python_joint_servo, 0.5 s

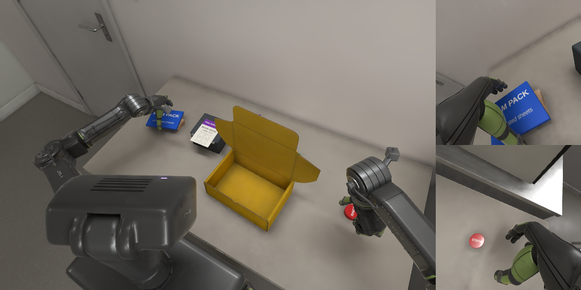R joints 101 61 -92 116 -92 106 -22, 419 -290 137, 18 35 -92, -19 -91 -38, 67, tips 15 6 125, 24 88 125, 6 88 125, -10 40 66, -21 39 60. L joints 30 73 -30 101 47 -61 44, 512 466 48, 9 4 -99, -94 -31 -10, 96, tips 15 16 121, 21 -109 123, 4 -109 124, -13 -110 120, -28 -107 101. Torso joints 388. Base. Camera 9 -192 874, 47 38 -80, 53 -84 -9
right.servo_j([1.768, 1.073, -1.608, 2.032, -1.609, 1.857, -0.380])
right.gripper.move(0.067)
right.move_thumb(0.015, 0.006, 0.125)
right.move_index(0.024, 0.088, 0.125)
right.move_middle(0.006, 0.088, 0.125)
right.move_ring(-0.010, 0.040, 0.066)
right.move_little(-0.021, 0.039, 0.060)
left.servo_j([0.526, 1.271, -0.520, 1.770, 0.822, -1.072, 0.771])
left.gripper.move(0.096)
left.move_thumb(0.015, 0.016, 0.121)
left.move_index(0.021, -0.109, 0.123)
left.move_middle(0.004, -0.109, 0.124)
left.move_ring(-0.013, -0.110, 0.120)
left.move_little(-0.028, -0.107, 0.101)
torso.move(0.388)
base.move(0.000, 0.000, 0.000)

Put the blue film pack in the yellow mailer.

right.servo_j([1.767, 1.071, -1.608, 2.030, -1.609, 1.857, -0.380])
right.move_thumb(0.015, 0.005, 0.125)
left.servo_j([0.501, 1.256, -0.530, 1.753, 0.794, -1.040, 0.782])
left.gripper.move(0.080)
left.move_thumb(0.015, 0.007, 0.123)
left.move_index(0.021, -0.095, 0.126)
left.move_middle(0.004, -0.098, 0.125)
left.move_ring(-0.013, -0.095, 0.121)
left.move_little(-0.028, -0.096, 0.107)
